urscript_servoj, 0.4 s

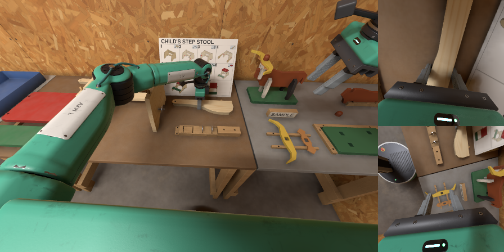R joints 145 66 -119 117 -63 87 140, 476 -321 323, 17 16 -97, 98 -6 17, 44. L joints 88 2 -104 52 -83 78 139, 726 -17 12, 0 -1 -100, 100 0 0, 51. Torso joints 602. Base. Camera 131 2 538, 63 4 -77, 6 -100 0
servoj([2.5322, 1.1549, -2.0849, 2.0454, -1.1058, 1.5137, 2.4502]) # right
rq_move(154) # right
servoj([1.5444, 0.0424, -1.8122, 0.9128, -1.4407, 1.3554, 2.4312]) # left
rq_move(136) # left
set_torso([0.602])
set_base([0.000, 0.000, 0.0000])

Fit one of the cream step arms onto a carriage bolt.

servoj([2.5328, 1.1554, -2.0847, 2.0464, -1.1058, 1.5140, 2.4508]) # right
servoj([1.5641, 0.0506, -1.8045, 0.9303, -1.4345, 1.3680, 2.4383]) # left
rq_move(159) # left
set_base([0.000, 0.000, 0.0003])
